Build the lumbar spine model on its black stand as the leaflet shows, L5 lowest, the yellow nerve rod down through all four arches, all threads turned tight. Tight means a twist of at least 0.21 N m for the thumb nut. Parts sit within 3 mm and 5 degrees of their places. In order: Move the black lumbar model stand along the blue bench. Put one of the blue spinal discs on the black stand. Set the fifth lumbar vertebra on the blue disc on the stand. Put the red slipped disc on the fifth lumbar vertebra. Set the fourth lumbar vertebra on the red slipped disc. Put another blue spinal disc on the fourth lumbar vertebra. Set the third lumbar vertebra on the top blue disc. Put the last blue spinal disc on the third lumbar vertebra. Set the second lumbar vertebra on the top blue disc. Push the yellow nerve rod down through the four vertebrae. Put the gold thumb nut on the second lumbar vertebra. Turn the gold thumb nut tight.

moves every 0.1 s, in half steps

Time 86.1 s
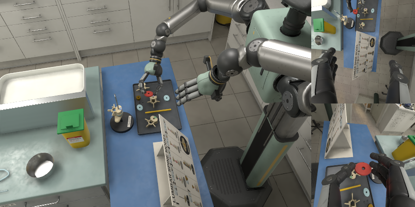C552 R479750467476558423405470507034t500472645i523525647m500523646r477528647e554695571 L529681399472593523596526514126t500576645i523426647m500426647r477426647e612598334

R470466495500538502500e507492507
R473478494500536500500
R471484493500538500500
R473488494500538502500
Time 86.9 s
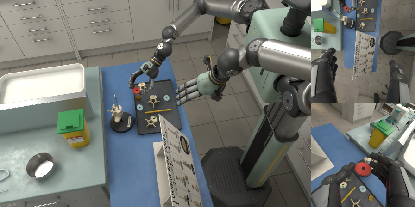C552 R464744466438558447424470557034t500472645i523525647m500523646r477528647e552698568 L529681398472593523596526514126t500576645i523426647m500426647r477426647e612598334

R471488493502538502500
R471486493500538500500e465512466
R471486493500538500500
R469486493502538502500
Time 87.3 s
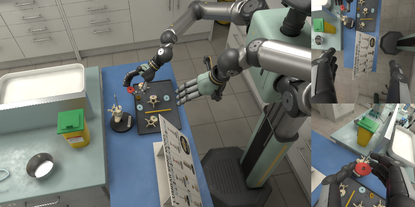C552 R457742465426558467443470576034t500472645i523525647m500523646r477528647e545701561 L529681398472593523596526514126t500576645i523426647m500426647r477426647e612598334

R469488493502538500500e467542440
R465490492502536500500e473560427
R459492491502536500500e476564419
R447496492500538500500e476556411
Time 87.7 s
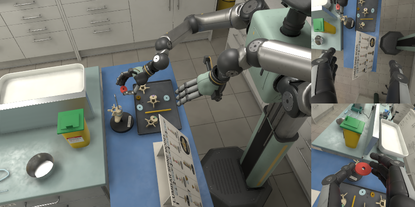C552 R448740464420558488465470589034t500472645i523525647m500523646r477528647e539712547 L529681398472593523596526514126t500576645i523426647m500426647r477426647e612598334

R437500490500540500500e474542411
R433504489502536500500e471522416
R436502492502532502500e469502430
R450500494502526502500e472492447
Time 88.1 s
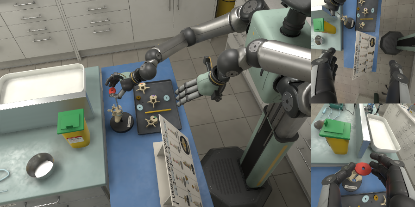C552 R433741462420559510490470595034t500472645i523525647m500523646r477528647e533718529 L529681398472593523596526514126t500576645i523426647m500426647r477426647e612598334

R470498497500516502500
R488498500500508502500
R497498504
hold
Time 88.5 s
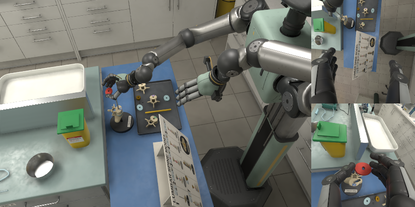C552 R430741462420558514495470595034t500472645i523525647m500523646r477528647e530716525 L529681398472593523596526514126t500576645i523426647m500426647r477426647e612598334

hold
R508500499
R515500496
R525500496500498500500e514518502
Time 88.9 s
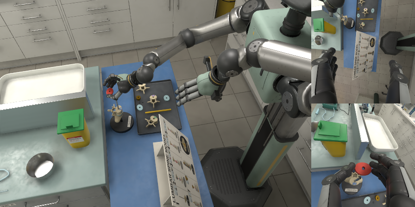C552 R432741462420558514495470595034t500472645i523525647m500523646r477528647e531717525 L529681398472593523596526514126t500576645i523426647m500426647r477426647e612598334

R531502497e517522505
R531506497e514516504
R521508497e508508503
R512514498
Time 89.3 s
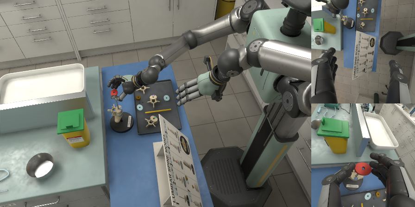C552 R437743461420558514494470595034t500472645i523525647m500523646r477528647e534721526 L529681398472593523596526514126t500576645i523426647m500426647r477426647e612598334

R506518499
R502526500
R502538502e504502503
R502550502e503502505
